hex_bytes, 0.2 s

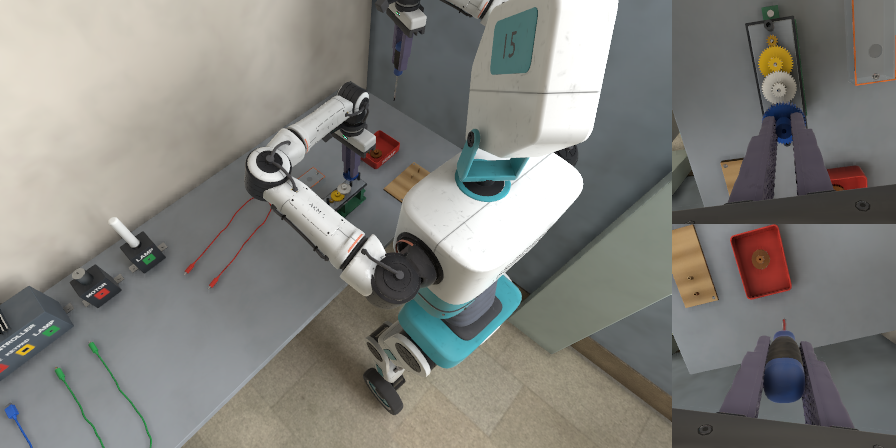R 178 707 1001, 1 100 0, -40 0 92, 29. L 30 858 715, 0 100 0, -71 0 70, 15. Base. Camera 1006, -1 85 53, 100 2 0

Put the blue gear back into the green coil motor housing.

800800800800800800FFF7FE7F7874800800800E95800800800
